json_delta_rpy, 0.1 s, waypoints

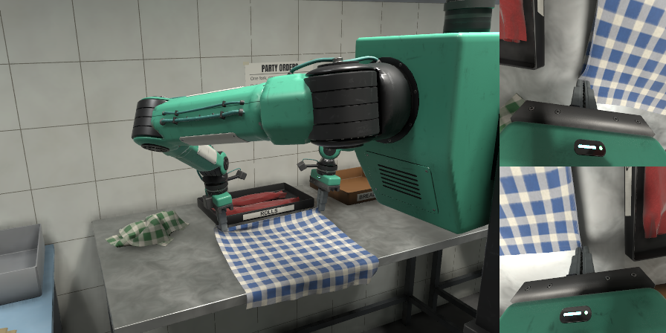R 647 -174 41, 5 11 -99, 100 -7 4, 2. L 677 179 41, 3 -13 -99, -100 8 -4, 2. Base. Camera -421 677 567, 85 -46 -27, -48 -87 -3

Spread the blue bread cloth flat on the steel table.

{"right": {"position": {"x": 11.0, "y": 0.0, "z": -4.9}, "rotation": {"roll": 0.7, "pitch": 0.8, "yaw": -0.1}, "grip": 0.04}, "left": {"position": {"x": 10.3, "y": -0.3, "z": -5.4}, "rotation": {"roll": -0.7, "pitch": 0.9, "yaw": 0.1}, "grip": 0.04}, "base": {"forward": 0.2, "left": 0.0, "turn_left": 0.0}}
